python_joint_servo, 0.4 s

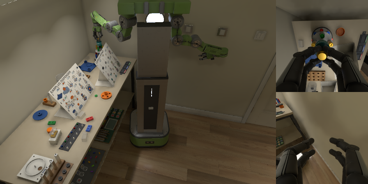R joints 88 8 61 5 101 -140 20, 264 -547 160, 67 51 -54, 60 -80 0, 40, tips 18 -28 147, 18 28 146, -18 28 146, -18 -28 147. L joints 41 26 62 14 45 -127 76, 499 555 263, 0 0 -100, -32 -95 0, 2, tips 19 9 146, 18 -9 146, -18 -8 146, -18 9 146. Torso joints 821. Base. Camera -1484 116 1150, 77 0 -64, 0 -100 -1
right.servo_j([1.542, 0.139, 1.062, 0.093, 1.756, -2.444, 0.346])
right.gripper.move(0.040)
right.move_thumb(0.018, -0.028, 0.147)
right.move_index(0.018, 0.028, 0.146)
right.move_middle(-0.018, 0.028, 0.146)
right.move_ring(-0.018, -0.028, 0.147)
left.servo_j([0.708, 0.459, 1.078, 0.242, 0.791, -2.224, 1.332])
left.gripper.move(0.002)
left.move_thumb(0.019, 0.009, 0.146)
left.move_index(0.018, -0.009, 0.146)
left.move_middle(-0.018, -0.008, 0.146)
left.move_ring(-0.018, 0.009, 0.146)
torso.move(0.821)
base.move(0.000, 0.000, 0.000)

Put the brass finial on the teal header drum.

right.servo_j([1.542, 0.138, 1.064, 0.093, 1.756, -2.444, 0.347])
right.move_index(0.018, 0.029, 0.146)
right.move_ring(-0.018, -0.028, 0.146)
left.servo_j([0.709, 0.452, 0.994, 0.381, 0.843, -2.302, 0.542])
left.gripper.move(0.000)
left.move_thumb(0.019, 0.008, 0.145)
left.move_index(0.018, -0.007, 0.146)
left.move_middle(-0.018, -0.006, 0.146)
left.move_ring(-0.018, 0.007, 0.146)
